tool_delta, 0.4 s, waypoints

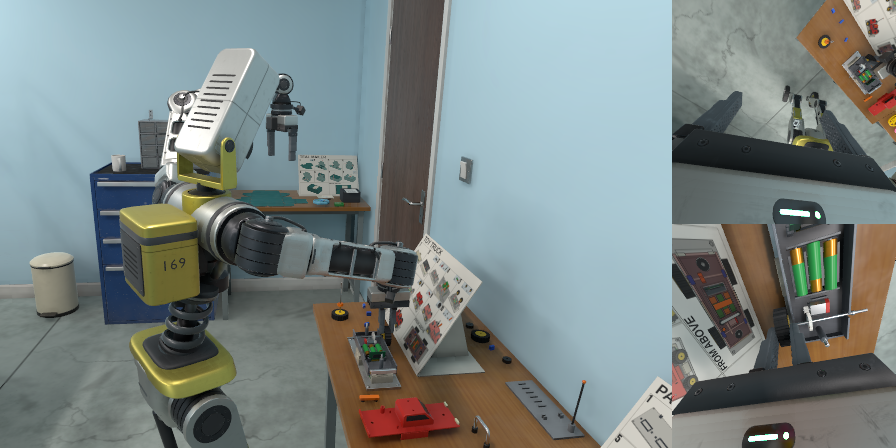R 168 650 1235, 1 100 0, -99 1 -16, 17. L -162 202 1490, 0 100 0, 62 0 -79, 110. Base. Camera 721, 1 27 96, 100 -4 0

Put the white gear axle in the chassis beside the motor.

R500500503500500500483 L500500500 B501500500
